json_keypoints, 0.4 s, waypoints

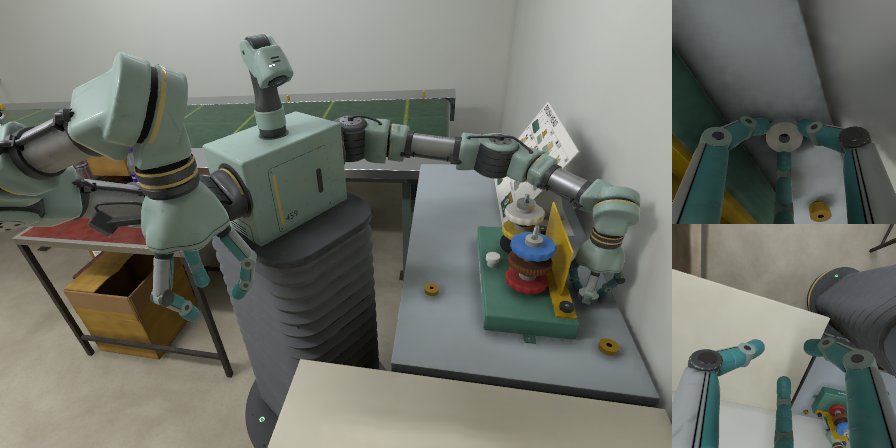R 379 -357 404, 0 0 -100, -34 94 0, 52, tips 0 -34 146, 30 17 146, -29 17 146. L 626 410 15, 0 0 -100, 75 66 0, 36, tips 0 26 146, 23 -13 146, -23 -13 146. Base. Camera 790 -479 736, -65 53 -54, 68 73 -10
{"right": {"points": [379.7, -357.0, 523.8, 391.7, -390.7, 403.8, 367.1, -323.5, 403.8], "thumb": [0.0, -33.8, 146.4], "index": [29.6, 16.8, 146.3], "middle": [-29.0, 16.6, 146.3]}, "left": {"points": [625.6, 410.4, 134.5, 647.0, 428.9, 14.5, 604.5, 391.9, 14.5], "thumb": [0.0, 25.9, 145.7], "index": [23.0, -13.2, 145.8], "middle": [-22.7, -13.2, 145.5]}, "base": [0.0, 0.0, 0.000]}

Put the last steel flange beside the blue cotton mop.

{"right": {"points": [380.0, -356.9, 523.7, 392.0, -390.5, 403.7, 367.5, -323.5, 403.7], "thumb": [0.0, -33.2, 146.7], "index": [29.3, 16.4, 146.3], "middle": [-29.3, 16.6, 146.3]}, "left": {"points": [625.5, 409.9, 159.0, 640.9, 423.1, 39.0, 610.5, 396.6, 38.9], "thumb": [0.0, 17.7, 143.3], "index": [12.5, -7.0, 142.3], "middle": [-12.3, -6.9, 142.4]}, "base": [0.0, 0.0, -0.001]}
